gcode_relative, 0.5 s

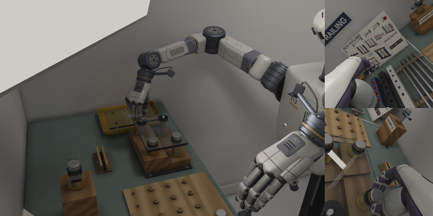R 552 -369 926, 0 0 -100, 67 74 0, 26, tips 14 25 124, 25 66 126, 6 67 124, -10 41 57, -22 42 51. L 460 305 1135, 0 0 -100, -100 0 0, 96, tips 15 12 123, 21 -106 124, 4 -106 125, -13 -107 122, -28 -104 102. Base. Camera 798 692 1596, -26 -83 -50, -96 30 0

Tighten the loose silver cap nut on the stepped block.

T1 G91 G1 X0.6 Y0.0 Z-0.3 A0.3 B0.2 C-41.9 S11.1
T1 M100 (thumb) 0.9 1.0 0.5
T1 M100 (middle) 0.0 -0.9 0.1
T1 M100 (ring) -0.3 1.2 -0.9
